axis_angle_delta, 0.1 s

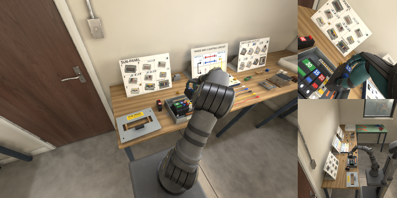R 444 -311 174, 1 0 -100, 100 5 1, 43, tips 13 11 104, 18 66 105, 4 67 105. Base. Camera 14 132 681, 64 -22 -74, -32 -95 0

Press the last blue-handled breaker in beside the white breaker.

position: -2.8 -3.3 -2.3; rotation: -0.19 0.08 -0.98 2.6; gripper: 2.8; thumb: 0.2 1.8 -0.3; index: 0.0 -1.2 -0.2; middle: 0.0 -0.5 -0.1
